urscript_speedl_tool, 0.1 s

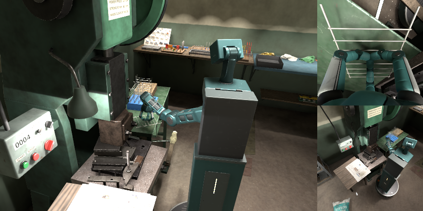R -65 929 1483, -2 100 -1, -19 -1 -98, 1, tips 0 -9 136, 7 4 137, -9 5 137. Base. Camera 1754, 1 47 88, 100 -3 0

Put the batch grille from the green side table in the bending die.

speedl(in_tool([0.000, 0.001, -0.005, 0.00, 0.00, 0.00]), a=5)
rq_move(255)
set_thumb([0.000, 0.000, 0.000])
set_index([0.000, 0.000, 0.000])
set_middle([0.000, 0.000, 0.000])
set_base([0.000, 0.000, 0.00])
